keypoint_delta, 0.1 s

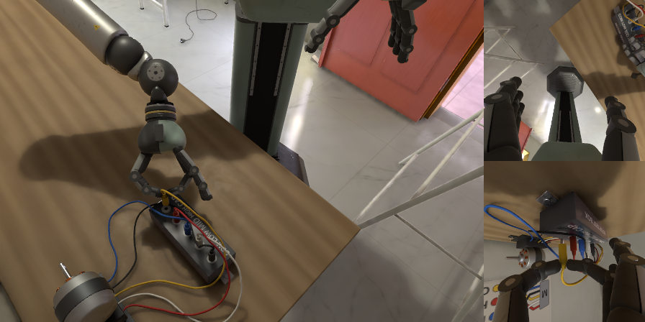R -109 547 337, 11 55 -83, 99 1 14, 6, tips 0 -14 130, 23 77 146, 0 10 131, -23 81 144. L 212 288 484, 0 100 0, -100 0 -7, 126, tips 0 76 145, 23 -74 147, 0 -74 147, -23 -74 147. Base. Camera 634, 6 78 62, 100 -7 0

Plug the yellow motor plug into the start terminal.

R499508502506496498494496497t500509495i500499500m500487493r500501499 L500500500500500500500500500 B500500500
